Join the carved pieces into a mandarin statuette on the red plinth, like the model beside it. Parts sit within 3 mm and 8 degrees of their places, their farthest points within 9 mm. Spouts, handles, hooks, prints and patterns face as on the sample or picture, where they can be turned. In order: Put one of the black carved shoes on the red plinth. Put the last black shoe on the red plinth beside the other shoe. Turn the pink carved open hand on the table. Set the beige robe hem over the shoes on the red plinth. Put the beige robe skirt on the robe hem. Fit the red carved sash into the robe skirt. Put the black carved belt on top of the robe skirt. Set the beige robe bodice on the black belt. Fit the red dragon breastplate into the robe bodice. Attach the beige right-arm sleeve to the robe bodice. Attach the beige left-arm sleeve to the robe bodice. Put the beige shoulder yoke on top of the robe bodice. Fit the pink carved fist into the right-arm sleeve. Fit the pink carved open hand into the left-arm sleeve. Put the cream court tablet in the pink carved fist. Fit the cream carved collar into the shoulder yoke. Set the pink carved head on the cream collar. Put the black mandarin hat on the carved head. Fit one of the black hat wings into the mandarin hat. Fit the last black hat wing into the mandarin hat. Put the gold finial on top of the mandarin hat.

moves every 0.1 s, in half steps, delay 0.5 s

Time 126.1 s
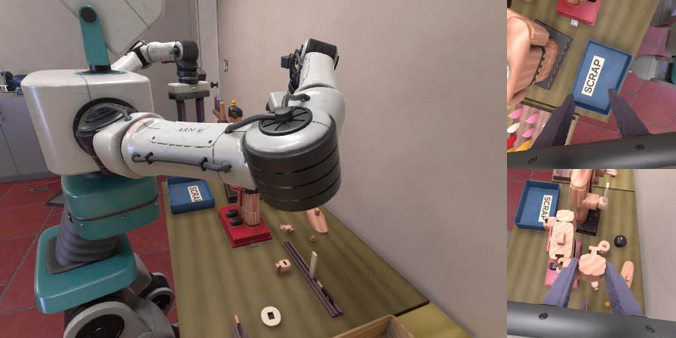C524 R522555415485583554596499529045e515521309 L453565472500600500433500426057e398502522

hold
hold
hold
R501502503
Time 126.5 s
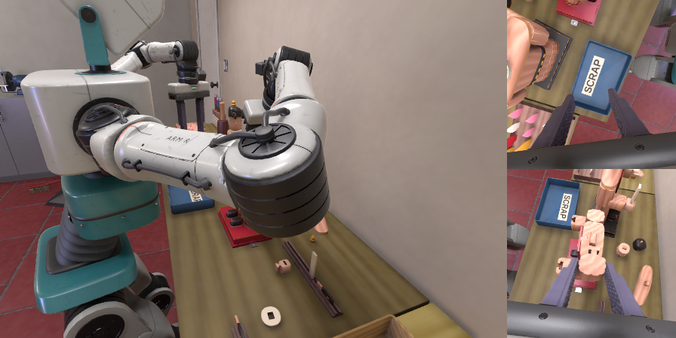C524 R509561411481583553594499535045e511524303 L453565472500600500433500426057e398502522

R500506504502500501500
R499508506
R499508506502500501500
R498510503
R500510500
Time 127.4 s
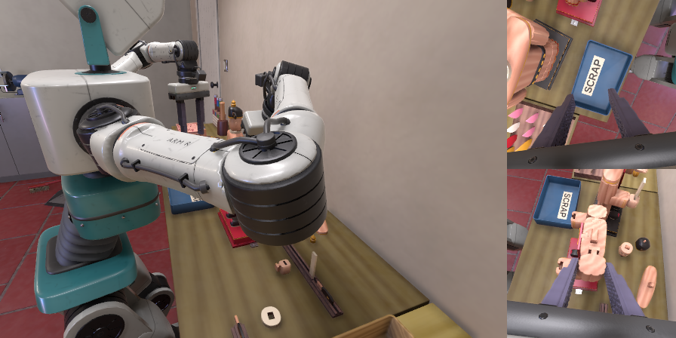C524 R509565412480582554594500535045e511525303 L453565472500600500433500426057e398502522

R501520498
R500518500
R500510500
R500502500
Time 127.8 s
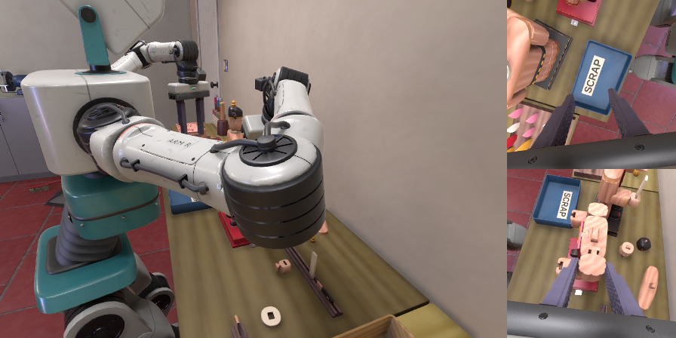C524 R508567412480582554594500535045e510526303 L453565472500600500433500426057e398502522

R500500500
hold
hold
R500502500498500499512
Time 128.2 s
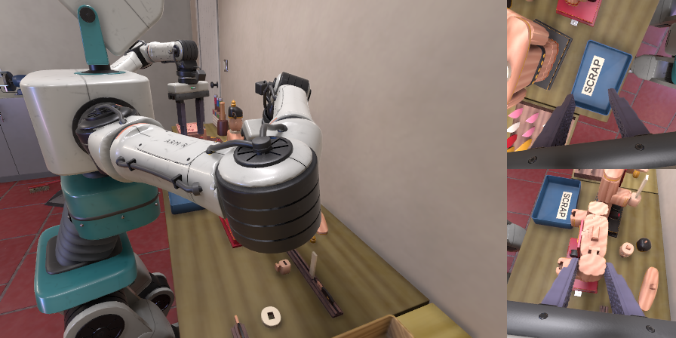C524 R508569412480581556594499535045e509526301 L453565472500600500433500426057e398502522

hold
hold
hold
hold
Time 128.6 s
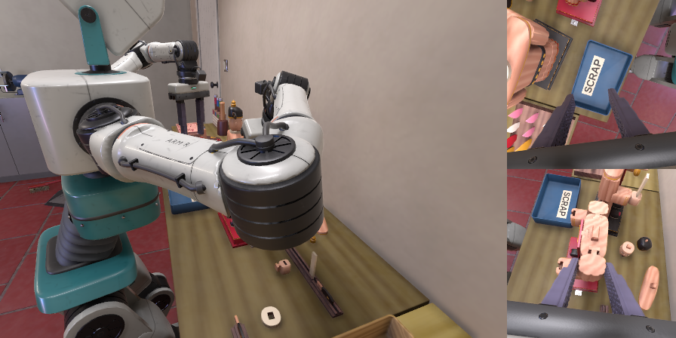C524 R508569412480581554594500535045e510526302 L453565472500600500433500426057e398502522

hold
R500492500
R500480500
R500468500
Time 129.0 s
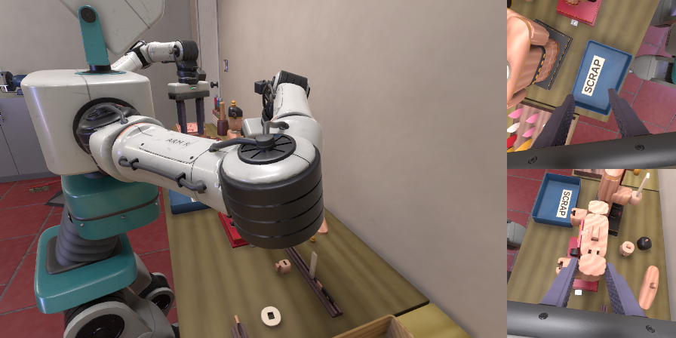C524 R508569412480582554594499535056e510526302 L453565472500600500433500426057e398502522

R500460500
R494466503490498497500
R482482508471498490500
R471496511454500483500e549432599
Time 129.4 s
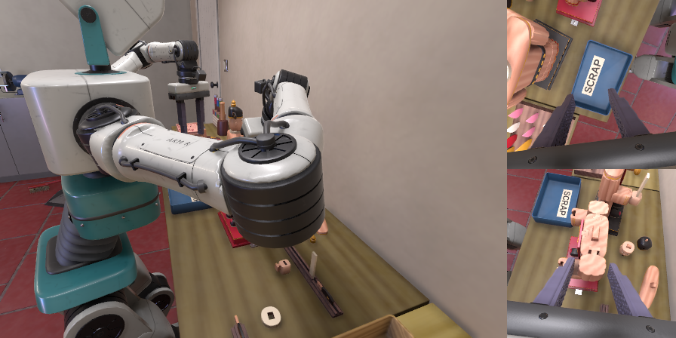C524 R508568412480582554594499535057e510525302 L453565472500600500433500426057e398502522

R466504511444502477500
R466506508444502477500
R470508508451500481500
R478512506466500487500
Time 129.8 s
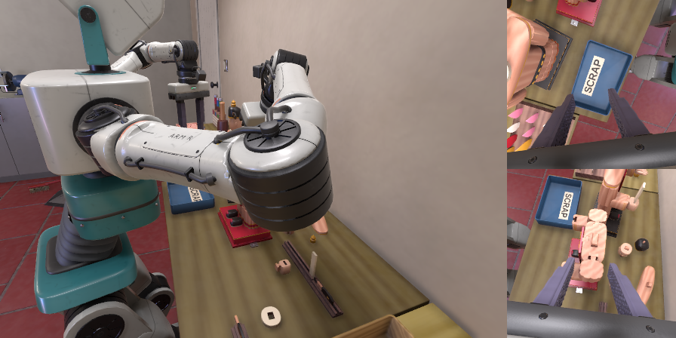C524 R507561412482585549593500536057e512523305 L453565472500600500433500426057e398502522

R489520503484500496500
R497526498
R499528497500500500500
R498534499
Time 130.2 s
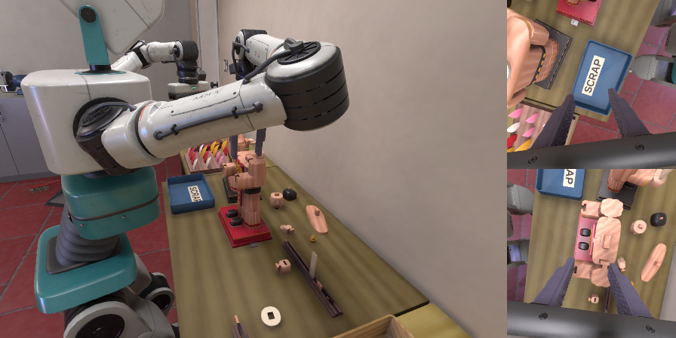C524 R500561415496599511594499535057e521507331 L453565472500600500433500426057e398502522

R498538499
R499538497e504512498
R499536497
R499522497
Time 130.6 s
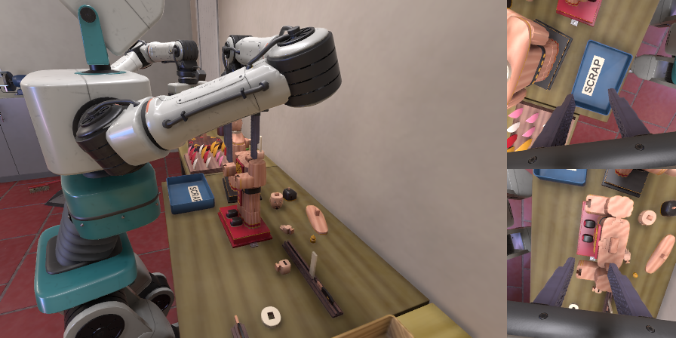C524 R498565415501600500594499535057e522502344 L453565472500600500433500426057e398502522

R499506497
R499500497
hold
hold
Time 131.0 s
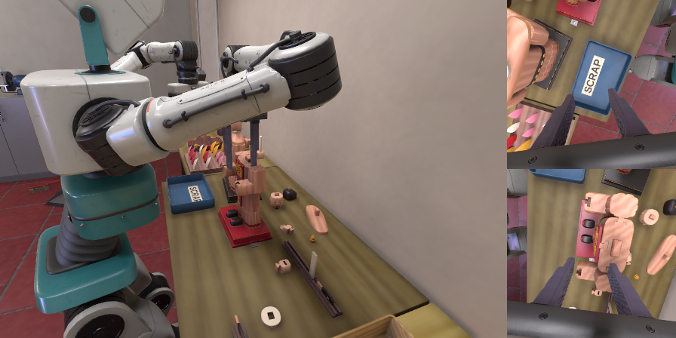C524 R498570415502600500594498535057e523503345 L453565472500600500433500426057e398502522

R500486500499500502510
R508472502
R536470514500506500500
R566478521500510500500
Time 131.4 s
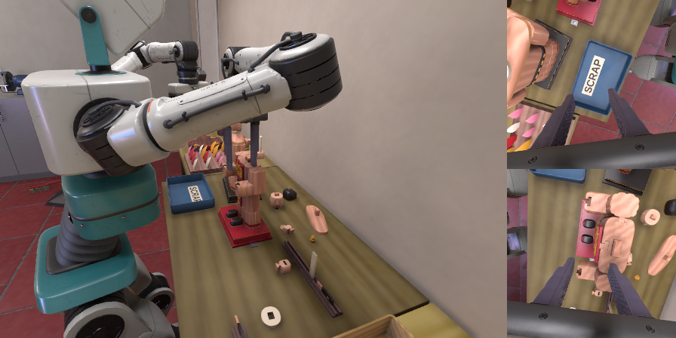C524 R498570415501600500594499535057e523504345 L453565472500600500433500426057e398502522

R587492529500512500500
R595502531500514500500e504506516
R599506533500514500500e503506523
R599508533501514498500e504508530
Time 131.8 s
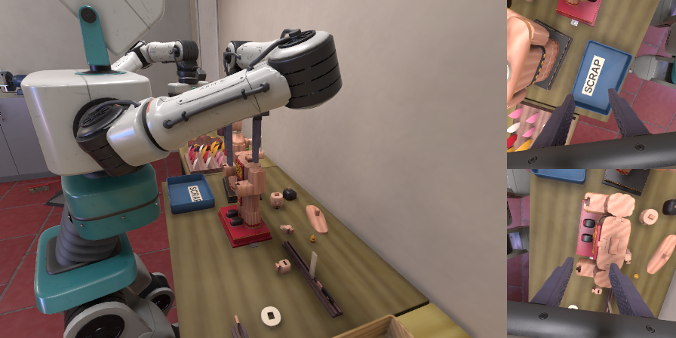C524 R500566416500600499594500535067e523503345 L453565472500600500433500426057e398502522

R597512532501514498500
R594516533501512498500
R591528531501512498500
R584538530502512497500
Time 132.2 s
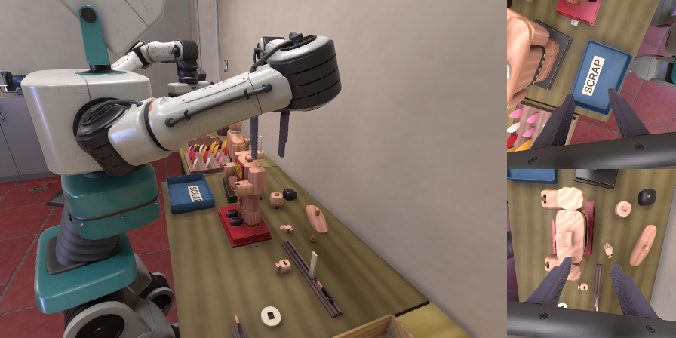C524 R519565422499600499597501525067e523504347 L453565472500600500433500426057e398502522

R575552526502510497500
R565562523501508498500
R552574518499508497500
R538580515
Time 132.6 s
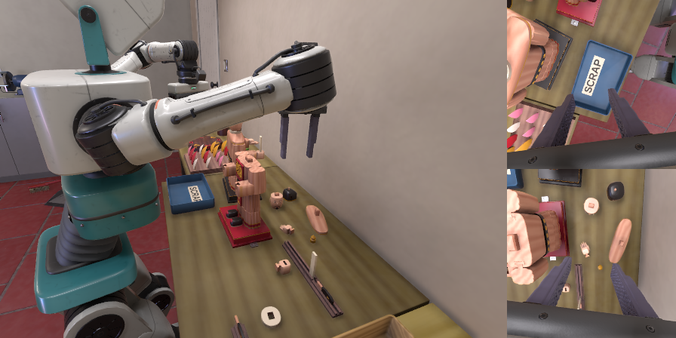C524 R539568429499600499599501515067e524507355 L453565472500600500433500426057e398502522

R525584509501502498500
R516584504501502498500
R508584502501502498500
R503578502
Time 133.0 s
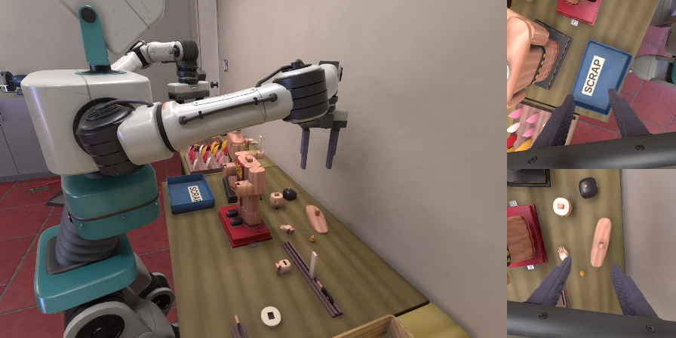C524 R555579434499600499600501508067e525513364 L453565472500600500433500426057e398502522

R500562500
R500542500
R500520500
hold
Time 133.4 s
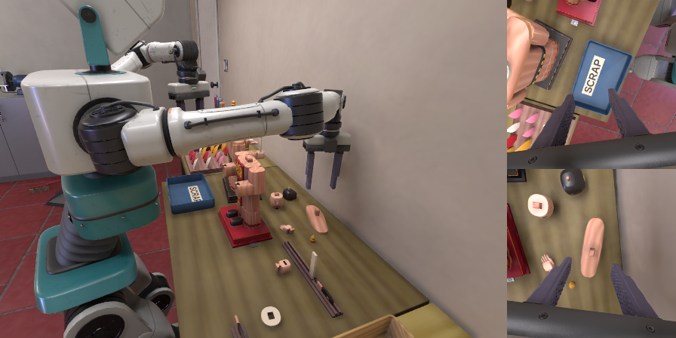C524 R560598435500600499600500505067e526523369 L453565472500600500433500426057e398502522

R500500500
hold
R500502500
R500510500
